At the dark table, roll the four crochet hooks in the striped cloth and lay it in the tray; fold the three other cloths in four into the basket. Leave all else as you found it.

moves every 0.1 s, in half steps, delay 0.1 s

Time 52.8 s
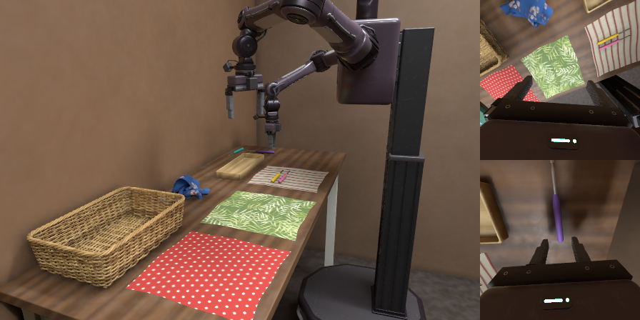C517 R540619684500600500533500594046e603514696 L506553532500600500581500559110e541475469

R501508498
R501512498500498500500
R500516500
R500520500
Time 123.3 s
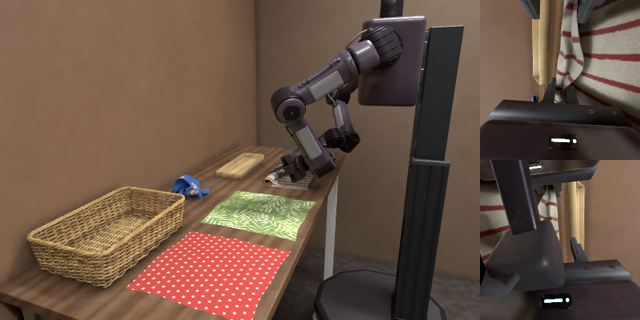C517 R549615604417552520452415520041e615554658 L531622585425547547543588482015e538542514

R497482501487500473500e549474548
R497484501489500474500e567488540
R495486497488500476506e580506524
R493492501489498478500e581522504
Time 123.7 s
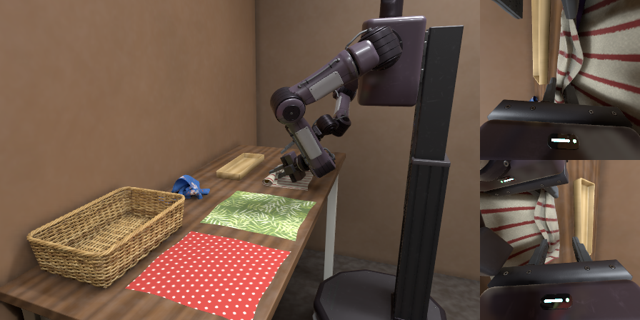C517 R548610604429569515436428527054e625550668 L531622585425547547543588482015e538542514

R492498503492498480500e575536482
R492500503492498480505e564552459
R491502504493498478500e554564436
R489502508493498478500e539572412
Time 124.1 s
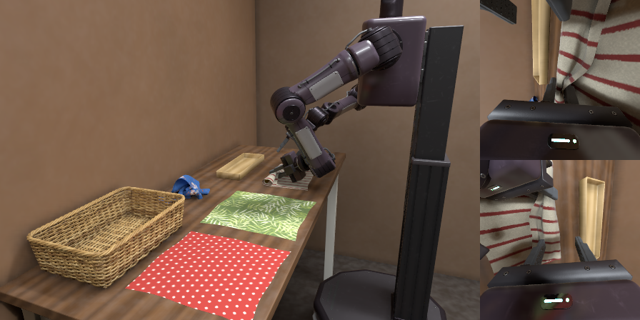C517 R545609605441580510425441532060e641557664 L531623585425547547543588482015e538542514

R487502507491500478504e521572389
R488504510491502475500e500572360
R491504509491500475500e481560337
R497504505493500483500e471534381
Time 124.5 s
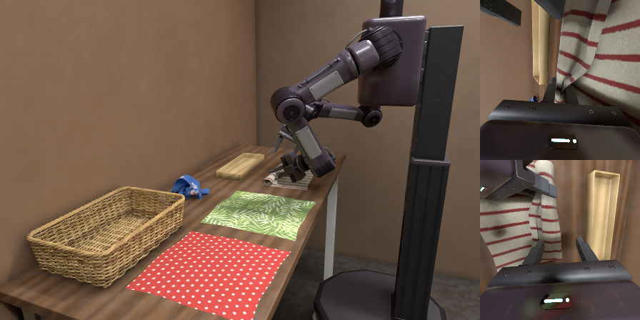C517 R543610607456590503417458536064e646573640 L531622585425547547543588482015e538542513

R500502500497500492500e469508464
R499500502e469494516
Re471490534
Re470488541
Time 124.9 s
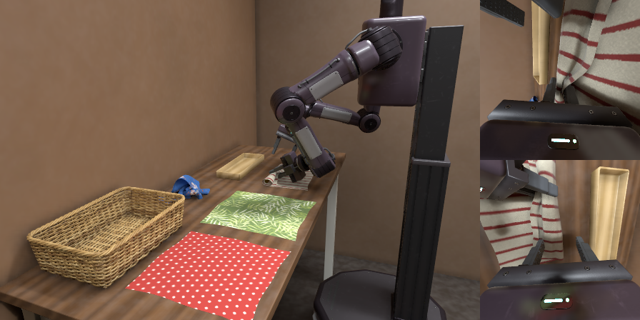C517 R543610607462592501414464537064e640576627 L531622585425547547543588482015e538542514

Re470484545
Re468478553
Re469472560
Re468468562
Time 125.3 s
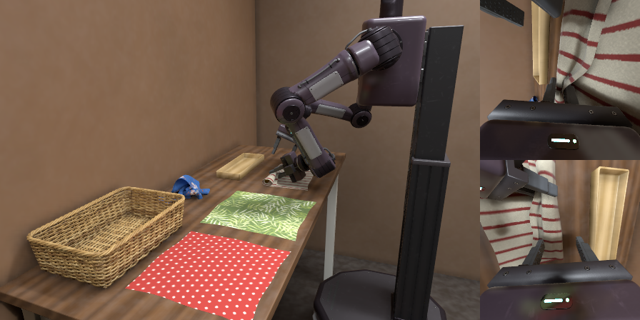C517 R542610607461592501414464536064e634573638 L531622585425547547543588482015e538542514

Re469462560
Re467458559
Re466454557
Re467452550
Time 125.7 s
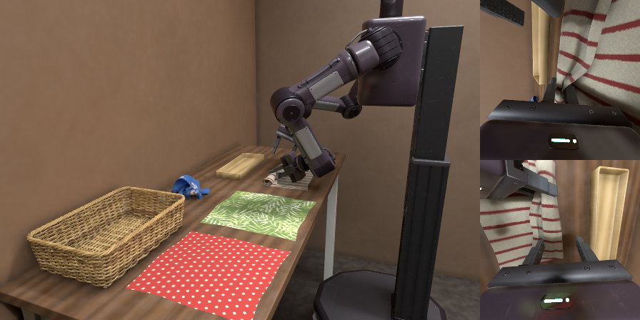C517 R542610607461592501414464536064e627564651 L531623585425547547543588482015e538542514

Re467448546
Re466446543
Re465446536
Re466444532
